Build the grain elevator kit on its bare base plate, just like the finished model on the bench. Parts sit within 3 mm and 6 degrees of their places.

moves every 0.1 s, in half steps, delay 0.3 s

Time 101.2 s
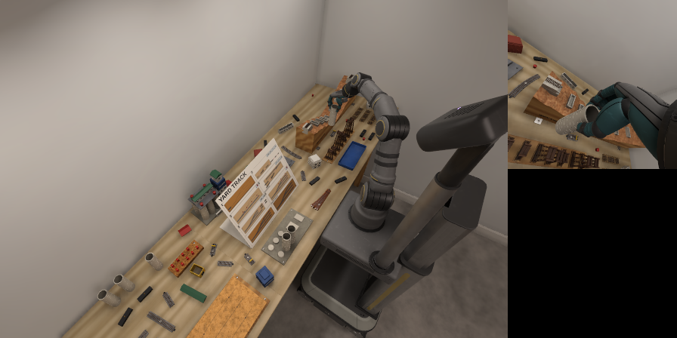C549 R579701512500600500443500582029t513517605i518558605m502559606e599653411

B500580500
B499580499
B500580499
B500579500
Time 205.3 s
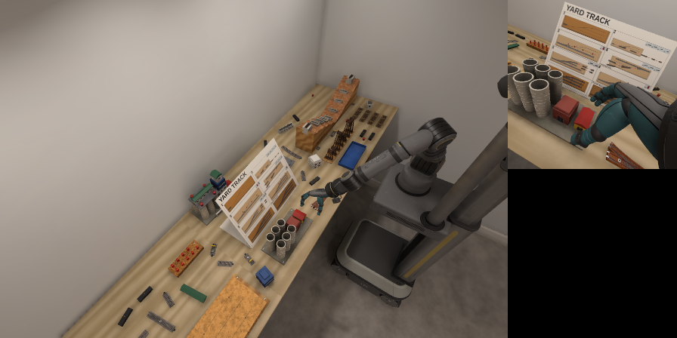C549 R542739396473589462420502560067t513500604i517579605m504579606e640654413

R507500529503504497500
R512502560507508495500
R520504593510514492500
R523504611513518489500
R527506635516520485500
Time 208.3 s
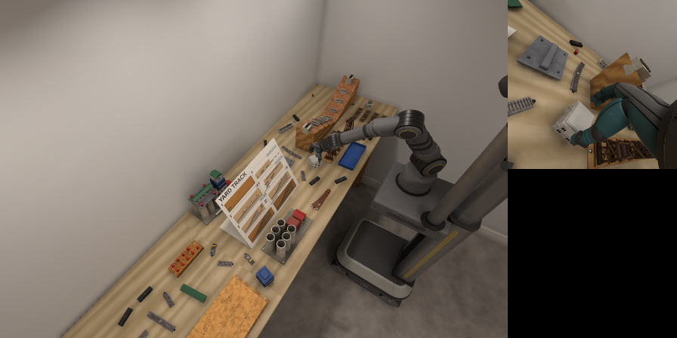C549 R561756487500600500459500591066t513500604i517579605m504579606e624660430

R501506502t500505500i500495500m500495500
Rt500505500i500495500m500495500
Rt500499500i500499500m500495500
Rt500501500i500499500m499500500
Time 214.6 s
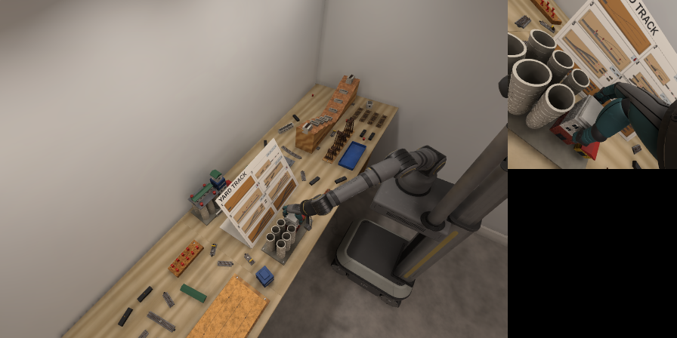C549 R522748390499600499419500559063t512501605i518577605m503577605e616679404

R501454502
R501438504
R501438504
R501456502
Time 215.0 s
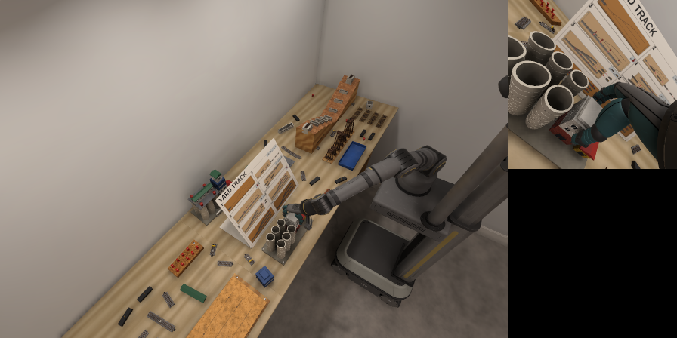C549 R522745390499600499419500559064t512501605i518577605m503578605e617678404

hold
R501494502
hold
hold
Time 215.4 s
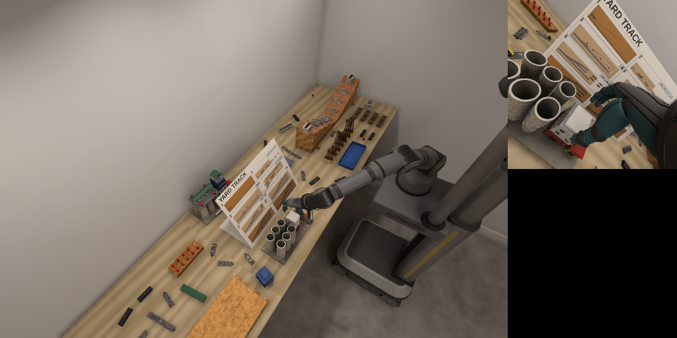C549 R522737390499600499419500559064t512500605i518577605m503578605e618676405

Ri500501500m500499500
Rt501498500i499504500m500490499
Rt500494500i497508500m501473487
Rt500491499i496509499m501463468
Rt500491498i496507498m502470463
Rm501486474
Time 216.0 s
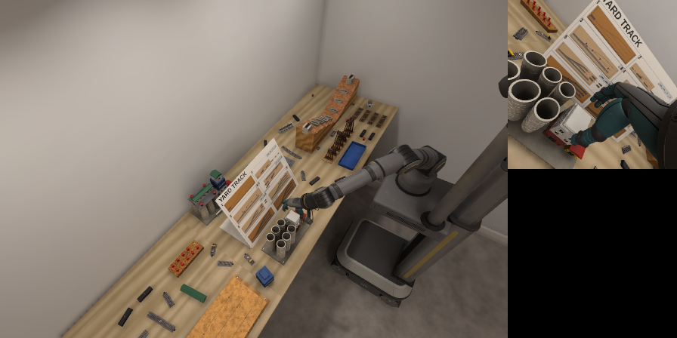C549 R522737390499600499419500559063t513498605i516582606m503566603e618676405

Rt500497499
Rm500499494
hold
R507494508500496500500t501508500i500494500m500500497
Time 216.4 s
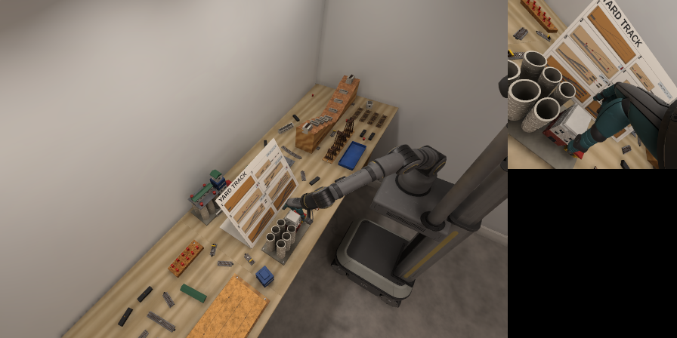C549 R522737390499600499419500559059t512490603i513586605m505537567e618676405

R519488521500488500500t501513496i500489493
R542474544500474500500t500517489i500488491
R569460570500456500500t500514488i500489487
R591450590500444500500t500512491i501490491
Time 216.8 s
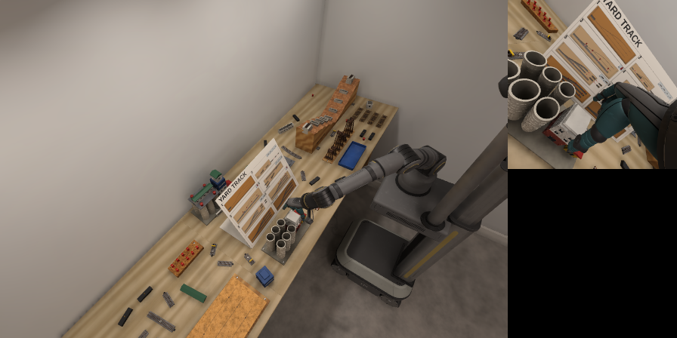C549 R523736391499600499418500557048t513497603i513579605m505537563e619674406

R601446599499438498500t501511495i501490495
R591452590499444498500t500501500i500501500
R571462569502454499500t500504499i500496499m500500498
R545476545502470499500i500496500m500500499
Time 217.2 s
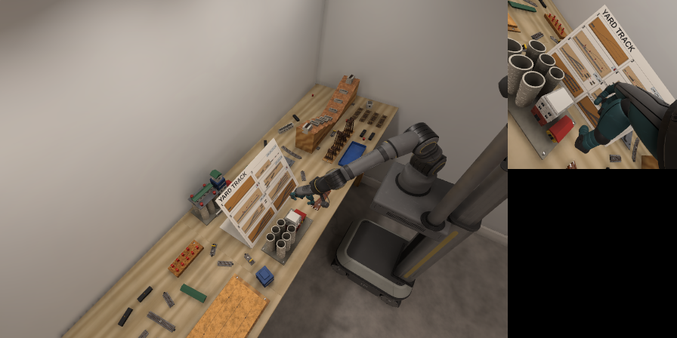C549 R537729404499600499405499531025t513513591i513565592m505537563e634655419

R522488524t500501499i501496499
Rt500502499i500496499m500500499
Rt500501500i500499500m500500501
Rt500501500i500498500
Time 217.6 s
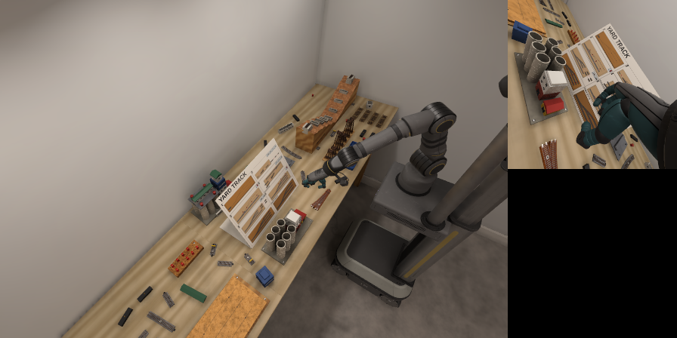C549 R546724413499600500400499509020t513517590i514561591m505537562e645649428

Ri500501501
B503502500
Ri500501500 B513509500
B526519500
B538527500
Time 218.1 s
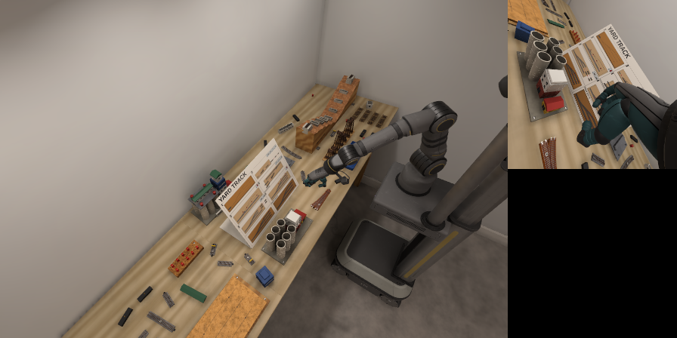C549 R546724413499600500400499509018t513517590i514560592m505537562e645649428

B544532500
B545532500
B541529499
B532523499
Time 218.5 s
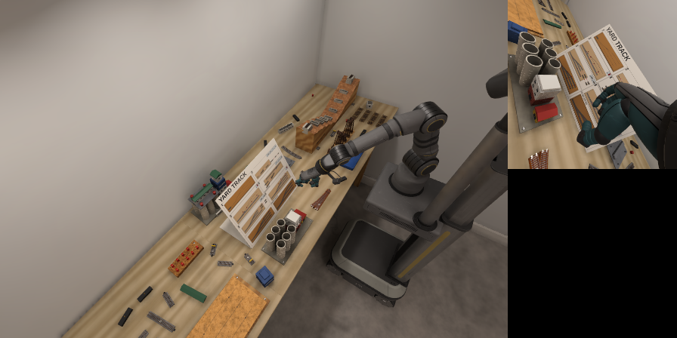C549 R532724414499600500400499509018t513517590i514561591m505537562e628649428

B519514500
hold
hold
hold
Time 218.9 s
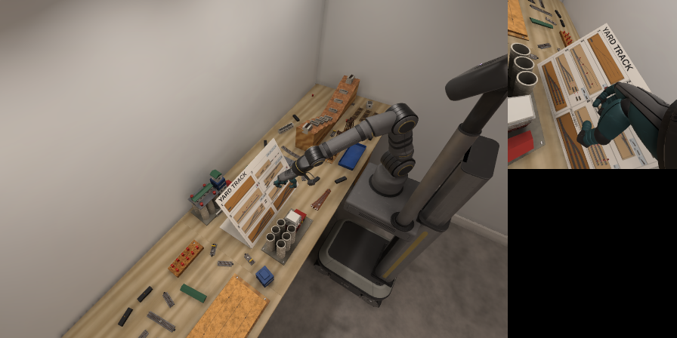C549 R512724414500600500400500509018t513517590i514561591m505537562e611649428

hold
hold
hold
hold
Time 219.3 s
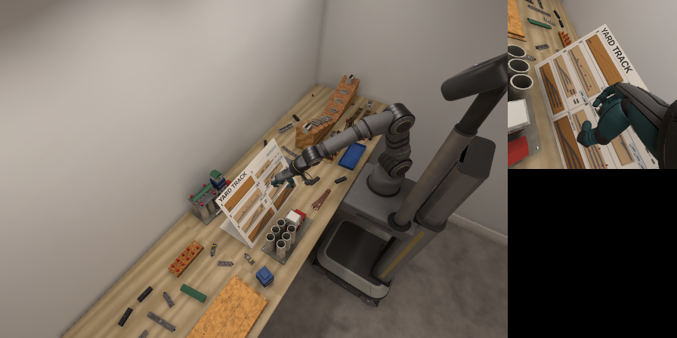C549 R513724414499600500400499509018t513517590i514561591m505537562e611649428

R502486516500494500500
R502470533500486500500
R503442565500474500500
R504420590500464500500
R507412615500454500500
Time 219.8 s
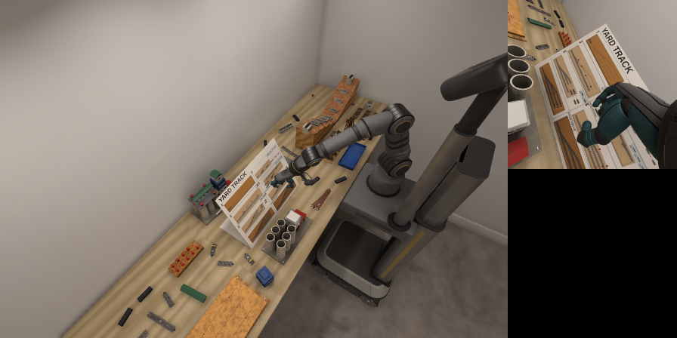C549 R513723415500600500400500508018t513517590i514561591m505537562e612649429

R512416628500448500500
R516432639500444500500
R519448647498442501500
R521470652498440501500
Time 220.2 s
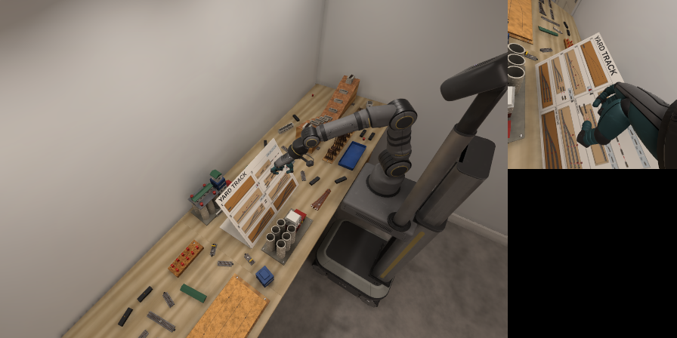C549 R514710431500600500401500486018t513517590i514561591m505537562e616648435

R522486654500438500500
R524504655500438500500
R523520652500442500500
R518552639500450500500
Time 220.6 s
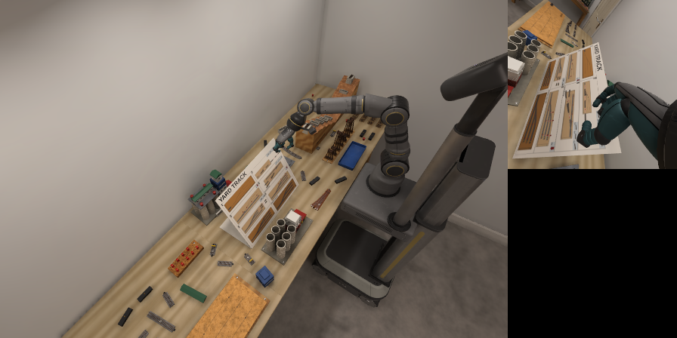C549 R517701456500600499411500454018t513517590i514561591m505537562e609650443

R510584618500458500500
R499618584500472500500
R493638554500484500500
R487650528
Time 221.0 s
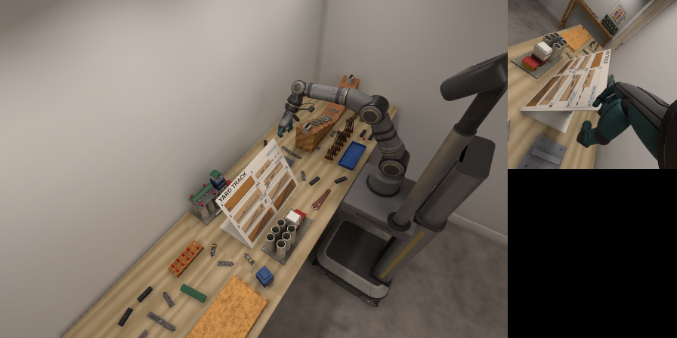C549 R520706481500600499431500427018t513517590i514561591m505537562e597661458

R486652518e465550522
R484650515
R485642512
R490616508
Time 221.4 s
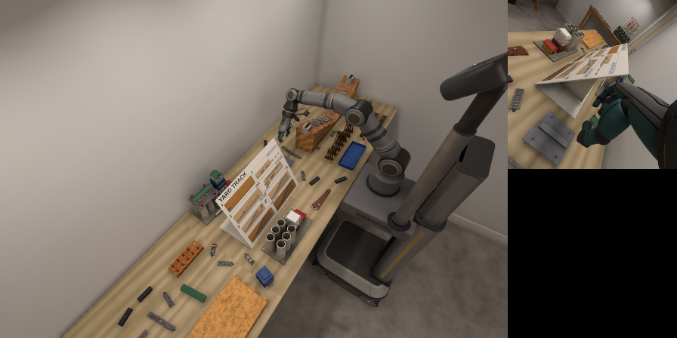C549 R519730491500600499439499421018t513517590i514561591m505537562e591671465

R496582506
R499544503
hold
hold
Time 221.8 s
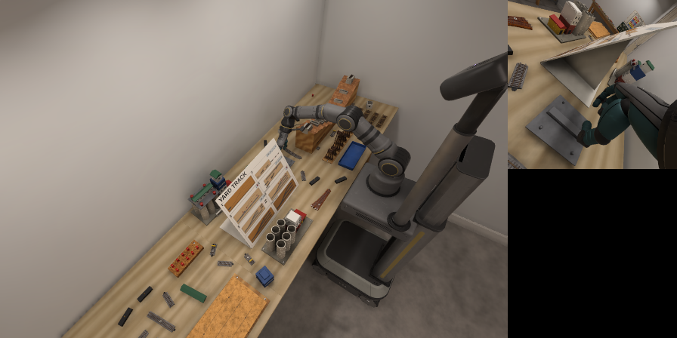C549 R517754493500600499439500421018t513517590i514561591m505537562e586680469

hold
hold
hold
hold
R502498499
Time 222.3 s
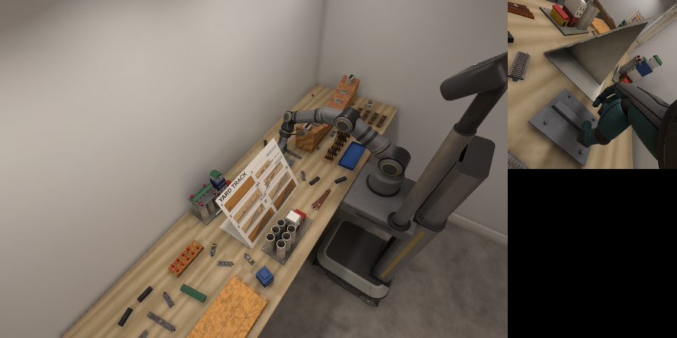C549 R516757493500600500439500421018t513517590i514561591m505537562e585681469

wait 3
R500514500
R499528503
R499546503
R499554503
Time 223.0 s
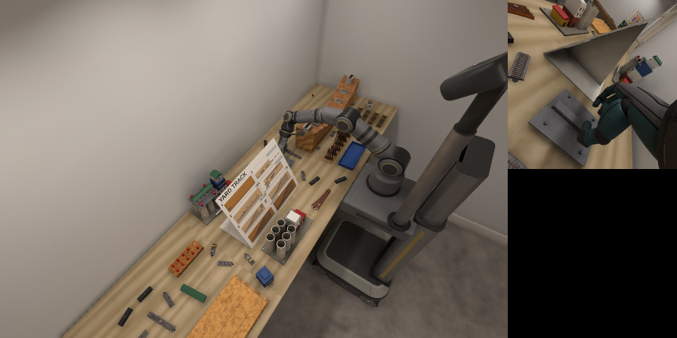C549 R516757492500600500439500421018t513517590i514561591m505537562e586681469

R501554502
R500544500
R500526500
hold
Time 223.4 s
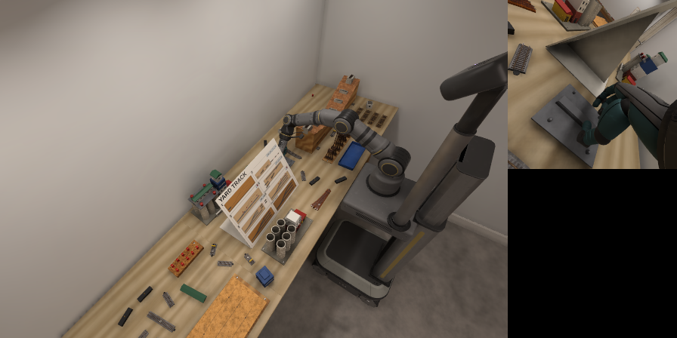C549 R516765493500600499439500421018t513517590i514561591m505537562e584686471

hold
Rt501502500i500498500
Rt501505500i500495500
hold
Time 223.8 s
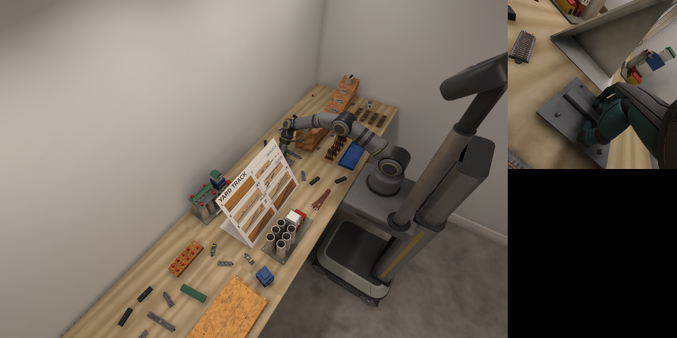C549 R516770493500600499439500421018t513517590i514561591m505537562e584688471

Ri500495500
Rt500502500i500495500
Rt500502500
Rt500502500i500495500
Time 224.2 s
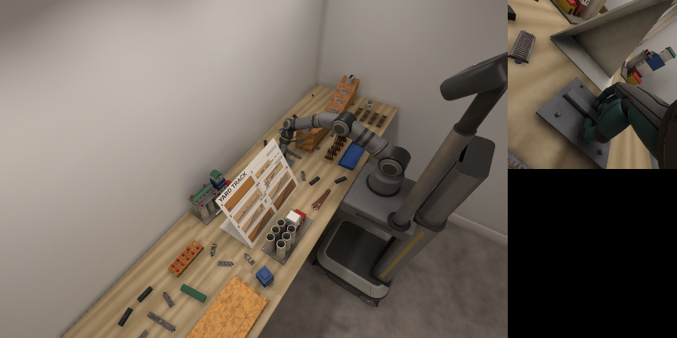C549 R516770493500600499439500421012t514522590i514556591m505537562e584688471

Rt500501500i500495500
Rt500499500i500499500
Rt500502499i500499499m500500499
Rt501505498i501497498m500500497
